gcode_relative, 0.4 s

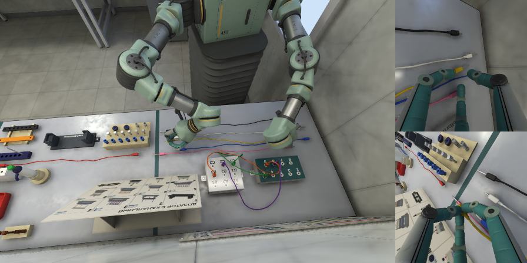R 452 -387 80, -12 -66 -74, 14 72 -67, 3, tips 0 -7 141, 11 3 143, -10 3 143. L 555 139 55, -22 68 -71, -21 67 71, 28, tips 0 22 147, 19 -11 146, -19 -11 146. Base. Camera 784 -354 777, -44 12 -89, 27 96 0

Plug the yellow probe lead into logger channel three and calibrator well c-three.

T1 G91 G1 X-0.7 Y0.1 Z0.1 A0.0 B0.0 C0.0 S12.1
T1 M100 (thumb) 1.0 -0.3 0.9
T1 M100 (index) -1.0 0.9 0.0
T2 G91 G1 X-6.9 Y16.6 Z-11.9 A0.1 B-0.4 C-7.7 S28.5
